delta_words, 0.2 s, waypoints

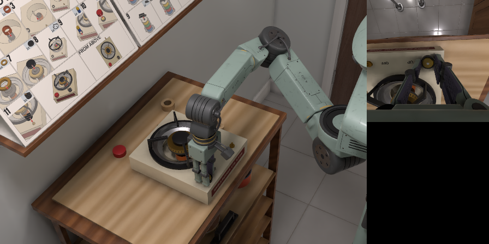R -6 1069 902, 0 100 0, -58 0 -81, 31. Base. Camera 1172, -5 69 72, 100 7 0

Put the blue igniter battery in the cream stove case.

R right 0 open 8
